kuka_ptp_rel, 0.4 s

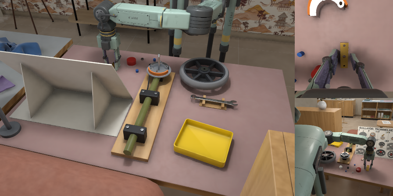R joints 20 102 90 94 78 90 85, 430 -496 819, 0 0 -100, -33 -95 0, 36. Torso joints 565. Base. Camera 1403 -389 1459, -75 4 -66, 7 100 -3

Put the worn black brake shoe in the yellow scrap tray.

PTP_REL {A1 -4.63, A2 4.86, A3 -6.15, A4 0.67, A5 -5.33, A6 5.28, A7 2.11}
GRIP(80.6)
